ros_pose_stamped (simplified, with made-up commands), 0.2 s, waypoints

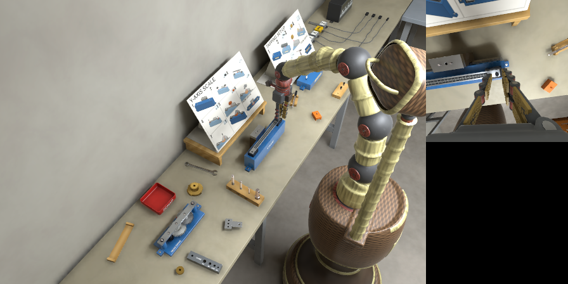R 486 -228 126, 1 -1 -100, -19 -98 1, 26. Base. Camera 13 1050 1472, 38 -54 -75, -86 -51 -7
pose: {position: {x: 0.4860, y: -0.2279, z: 0.1261}, orientation: {x: 0.995, y: -0.097, z: 0.007, w: 0.003}}
gripper: {position: 0.0255}
base: {forward: 0.0000, left: 0.0000, turn_left: 0.000}

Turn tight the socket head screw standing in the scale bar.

pose: {position: {x: 0.4861, y: -0.2290, z: 0.1255}, orientation: {x: 1.000, y: 0.008, z: 0.003, w: 0.005}}
base: {forward: 0.0000, left: 0.0001, turn_left: 0.000}
